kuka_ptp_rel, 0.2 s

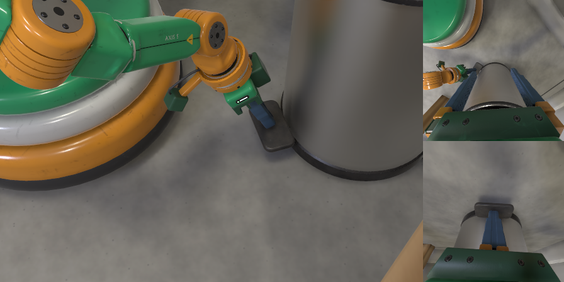R joints 56 -5 -112 63 45 -41 46, 350 104 62, 26 33 -91, -75 66 2, 0. L joints 100 77 -82 134 104 -101 59, 259 234 330, 0 0 -100, 0 100 0, 80. Torso joints 142. Camera 563 -327 677, -35 46 -82, 83 56 -4

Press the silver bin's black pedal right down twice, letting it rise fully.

R: PTP_REL {A1 0.40, A2 0.47, A3 0.19, A4 1.31, A5 -0.30, A6 -0.67, A7 0.54}
R: GRIP(0.3)
